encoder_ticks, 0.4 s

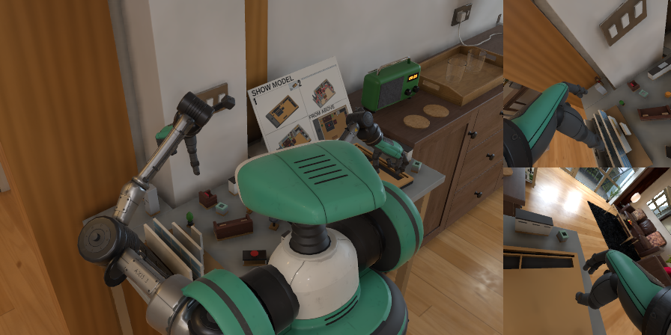R joints 70 2 67 87 -88 -85 48, 349 -652 82, -5 -2 -100, -64 -77 4, 48, tips 15 16 125, 23 79 125, 6 78 126, -10 41 66, -22 39 59. L joints 103 15 -58 95 56 -111 64, 520 -11 325, 0 0 -100, -100 0 0, 96, tips 15 12 123, 24 -105 124, 6 -106 125, -10 -40 66, -21 -39 60. Torso joints 201. Base. Camera -402 514 1070, 63 -51 -59, -64 -77 -1
2847,2068,2809,3043,1045,1085,2594,48,15,16,125,23,79,125,6,78,126,-10,41,66,-22,39,59,3217,2220,1386,3127,2690,786,2773,96,15,12,123,24,-105,124,6,-106,125,-10,-40,66,-21,-39,60,201,0,0,2048

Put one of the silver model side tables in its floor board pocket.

2849,2183,2878,3003,1288,1246,2221,48,15,16,125,23,79,125,6,78,126,-10,41,66,-21,39,58,3217,2219,1386,3126,2690,786,2773,96,15,12,123,24,-106,124,5,-106,125,-10,-40,66,-21,-39,59,201,0,0,2048
